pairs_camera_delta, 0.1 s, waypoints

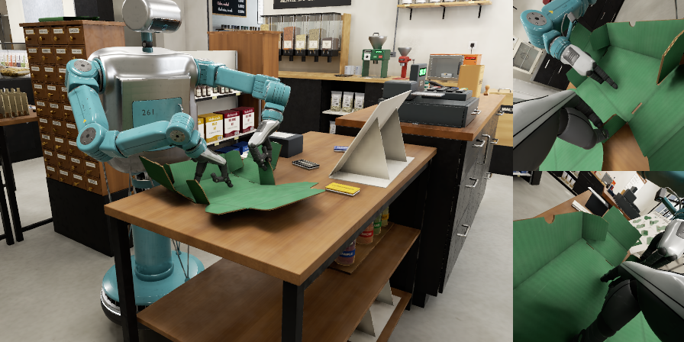R -130 52 1217, 0 96 28, 82 -15 55, 73, tips 16 -12 122, 17 109 123, 6 44 74. L 31 -15 1236, 27 93 25, 75 -37 55, 0, tips 16 -41 123, 17 -53 125, 6 -45 62. Base. Camera 425, 0 -95 -30

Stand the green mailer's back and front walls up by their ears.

R: position x=-2 y=+19 z=+6 rotation rx=+0.5 ry=+0.4 rz=+0.1 grip=-15 thumb thumb_x=+2 thumb_y=+4 thumb_z=+1 index index_x=-2 index_y=+2 index_z=-2 middle middle_x=+0 middle_y=+0 middle_z=+0 | L: position x=-21 y=-11 z=+14 rotation rx=+0.1 ry=+0.0 rz=+0.1 thumb thumb_x=+2 thumb_y=-23 thumb_z=-11 index index_x=+5 index_y=+25 index_z=-13 middle middle_x=+0 middle_y=+0 middle_z=+0 | base forward=+0 left=+0 turn_left=-0.1
